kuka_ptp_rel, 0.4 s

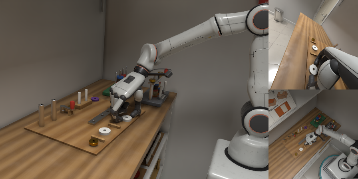R joints -4 5 115 29 60 -108, 532 167 865, 0 0 -100, 35 94 1, 26, tips 23 33 154, 24 100 155, 9 61 105, -14 57 94, -30 55 85. Torso joints 363. Base. Camera 168 930 1276, 39 -87 -31, -90 -43 9

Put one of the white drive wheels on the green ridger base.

PTP_REL {A1 -0.20, A2 0.07, A3 -0.04, A4 -0.23, A5 -0.25, A6 0.47}
GRIP(21.2)
SET_thumb({thumb_x -0.2, thumb_y 0.8, thumb_z -0.4})
SET_index({index_x 0.1, index_y -1.1, index_z 0.1})
SET_little({little_x -0.2, little_y 0.0, little_z -1.0})
